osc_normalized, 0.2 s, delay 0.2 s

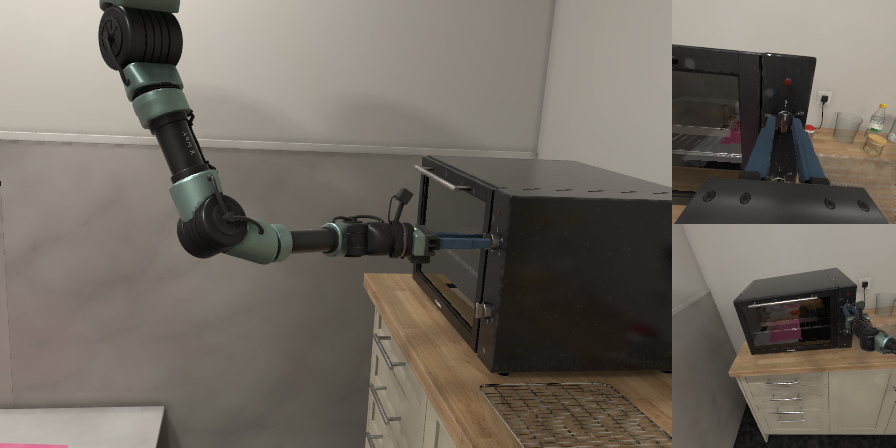R 659 79 1176, 100 0 0, 0 -100 -1, 24. Camera 205 -1063 1465, 15 96 -22, 99 -14 5

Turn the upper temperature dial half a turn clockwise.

[0.002, 0.001, 0.001, 0.000, 0.000, 0.000, 0.40]
